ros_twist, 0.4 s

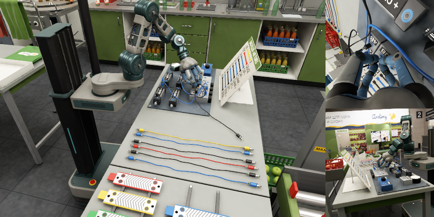R 567 122 927, 48 -45 -75, 32 89 -33, 7, tips 0 -16 156, 10 0 153, 0 9 153, -19 0 156. Base. Camera 572 -1043 1584, -14 80 -59, 99 17 -1

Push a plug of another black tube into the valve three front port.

twist: {linear: {x: 0.005, y: -0.006, z: -0.005}, angular: {x: 0.00, y: 0.00, z: 0.00}}
gripper: {position: 0.000}
thumb: {thumb_x: 0.000, thumb_y: -0.019, thumb_z: 0.012}
index: {index_x: 0.026, index_y: 0.000, index_z: 0.019}
middle: {middle_x: 0.000, middle_y: 0.026, middle_z: 0.019}
ring: {ring_x: -0.029, ring_y: 0.000, ring_z: 0.018}
cmd_vel: {linear: {x: 0.000, y: 0.000}, angular: {z: 0.000}}
